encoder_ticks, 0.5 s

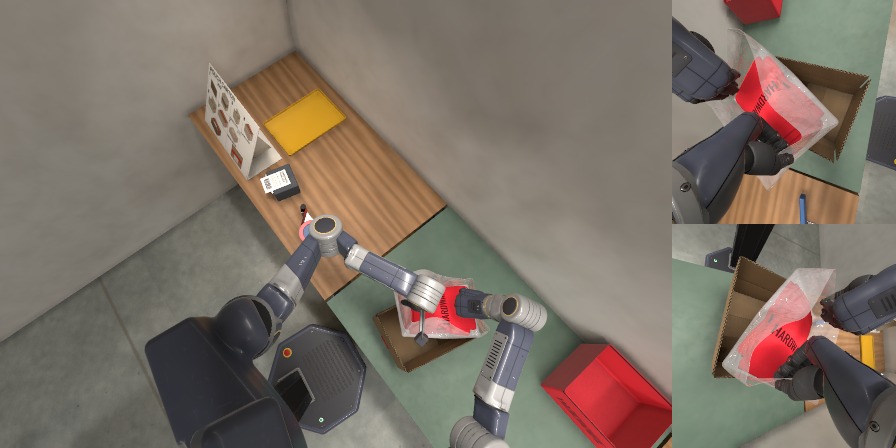R joints 4 80 -61 43 77 -97 -113, 607 -33 312, 43 -7 -90, -73 55 -40, 0, tips 14 40 125, 22 49 125, 4 49 126, -12 47 121, -28 49 109. L joints 22 74 -72 91 66 -102 23, 453 76 312, -35 36 -87, -70 52 49, 0, tips 15 -41 125, 20 -52 126, 5 -48 126, -13 -48 122, -28 -49 109. Torso joints 703. Base. Camera 262 87 1266, 14 31 -94, 86 -51 -4
2089,2954,1358,2541,2928,949,766,0,14,40,125,22,49,125,4,49,126,-12,47,121,-28,49,109,2299,2891,1229,3079,2802,886,2306,0,15,-41,125,20,-52,126,5,-48,126,-13,-48,122,-28,-49,109,703,0,0,2048

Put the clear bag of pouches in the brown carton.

2090,2945,1319,2585,2927,913,609,0,16,57,119,21,41,123,5,43,124,-12,47,121,-28,49,109,2271,2826,1247,3154,2764,889,2574,0,16,-58,119,20,-41,122,4,-43,124,-13,-48,122,-28,-49,109,703,0,0,2048
